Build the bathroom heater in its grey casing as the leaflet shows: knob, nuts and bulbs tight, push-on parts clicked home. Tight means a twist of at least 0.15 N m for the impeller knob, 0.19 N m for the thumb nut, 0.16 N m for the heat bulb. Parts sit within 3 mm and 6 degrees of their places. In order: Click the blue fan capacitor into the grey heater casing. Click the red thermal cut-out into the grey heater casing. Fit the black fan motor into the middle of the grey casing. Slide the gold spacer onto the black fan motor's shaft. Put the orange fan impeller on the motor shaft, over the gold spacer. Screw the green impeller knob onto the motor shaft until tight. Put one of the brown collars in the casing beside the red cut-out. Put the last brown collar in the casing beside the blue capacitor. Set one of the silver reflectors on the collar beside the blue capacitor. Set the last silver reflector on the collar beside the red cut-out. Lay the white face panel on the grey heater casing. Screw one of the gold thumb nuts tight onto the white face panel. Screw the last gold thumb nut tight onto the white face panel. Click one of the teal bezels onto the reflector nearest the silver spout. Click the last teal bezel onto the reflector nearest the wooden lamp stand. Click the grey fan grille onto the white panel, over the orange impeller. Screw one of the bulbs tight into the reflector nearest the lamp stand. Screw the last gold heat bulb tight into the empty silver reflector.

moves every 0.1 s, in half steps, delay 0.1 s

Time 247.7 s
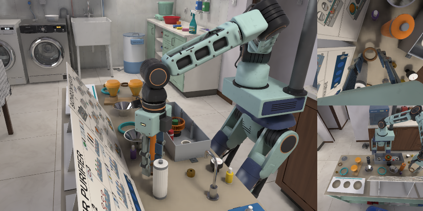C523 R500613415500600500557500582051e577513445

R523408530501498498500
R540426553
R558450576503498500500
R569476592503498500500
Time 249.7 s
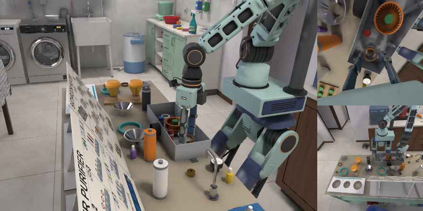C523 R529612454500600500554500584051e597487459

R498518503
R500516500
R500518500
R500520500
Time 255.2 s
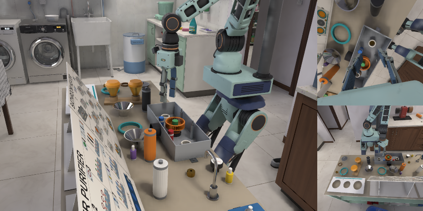C523 R514595502500600500554500584058e588480515

hold
hold
R499484502
R497468508
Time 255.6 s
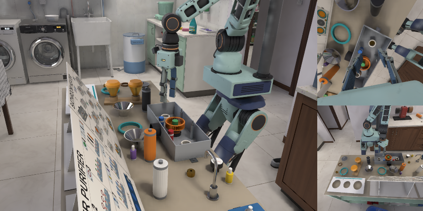C523 R514595502500600500554500584058e588480515

R486460532
R472460561500500500506
R459474589
R451492606501502498500e454488521
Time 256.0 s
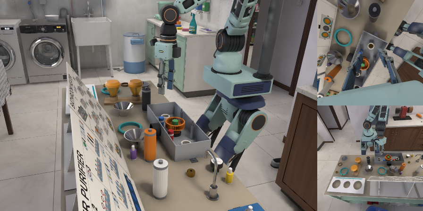C523 R510587509500600500553500585058e587476521

R447500610e446494515
R448502613e442496517
R448500613e438498519
R447500610502502501500e436502519
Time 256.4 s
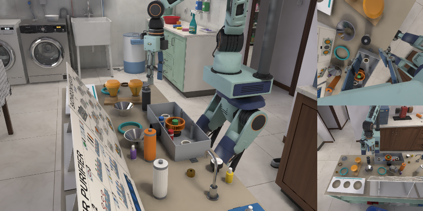C523 R499586533501600499554500584064e575474526

R447500610e433506520
R448500613e429510522
R448500613e428514523
R449500612e425518526
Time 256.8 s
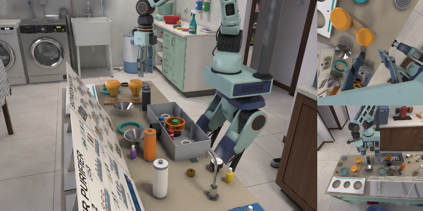C523 R487586557501600499555500584064e559475531

R449500612502502501500
R448500613
R448500613
R449500609e426534545
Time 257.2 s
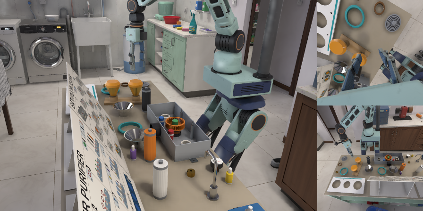C523 R475586582501600499556500583064e541480539

R452506604
R455512596502502501500
R463522582
R467534570
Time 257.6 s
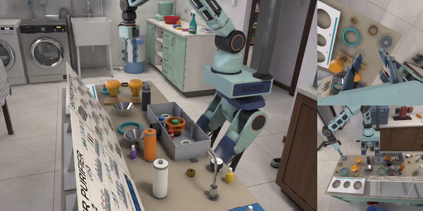C523 R465588605501600499556500583064e525488550

R471550558
R477562548e460544527
R482572534
R487576520
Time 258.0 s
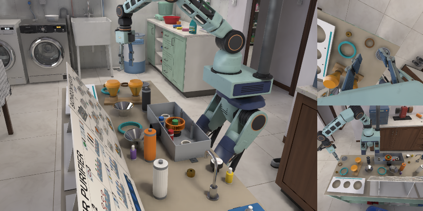C523 R458598618501600499556500583064e514498559

R494572511
R499560504
R499542502
R498524499
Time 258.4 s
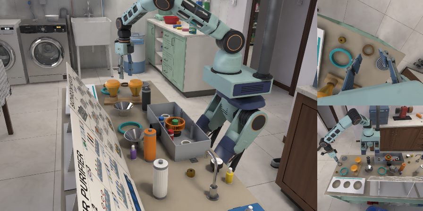C523 R457614622501600499556500583064e509505563

R500510500
hold
hold
hold
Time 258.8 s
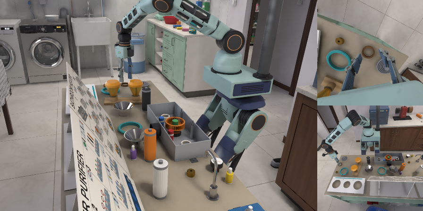C523 R457617622500600500556500583064e508507563

R496506495
R493514492
R493524492
R498528496e489520494
R498522499e492516494
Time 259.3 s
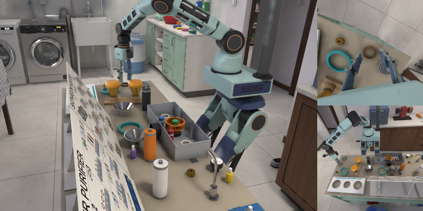C523 R456620620500600500556500583064e507509563

R500514500e496508499
R500506500
hold
hold
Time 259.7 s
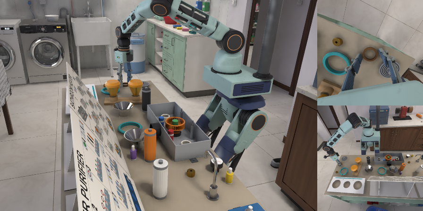C523 R455624620500600500556500583064e506511563

hold
R500500500500500500481
hold
hold
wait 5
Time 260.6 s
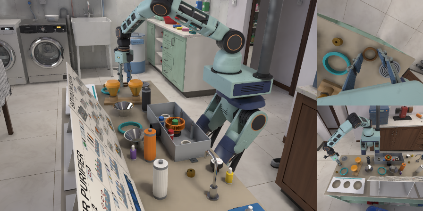C523 R455624620500600500556500583051e506511562

hold
R500500500500500500493
R500490500500500500504
R500474500
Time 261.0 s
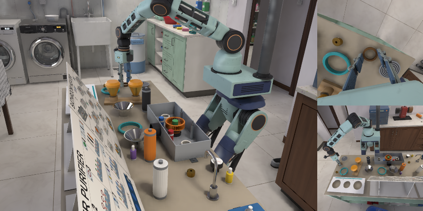C523 R455623620500600500556500583051e506511563

R501448498
R502422497
R506404489500502500500
R512400477
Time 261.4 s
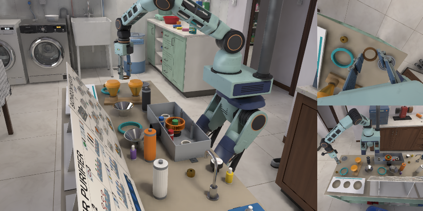C523 R456610619500600500557500582051e509505561

R520408460501502498500e543450462
R530420440500504497500e550452450
R537438420498504499500e559450444
R547456408498504499500e568450439
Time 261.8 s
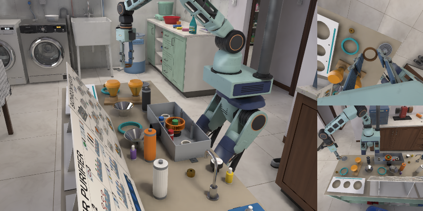C523 R461591609499600500559500581051e520493554

R552476397500504497500
R553492390500504497500
R555500384500504497500
R557500383498504499500e581474448
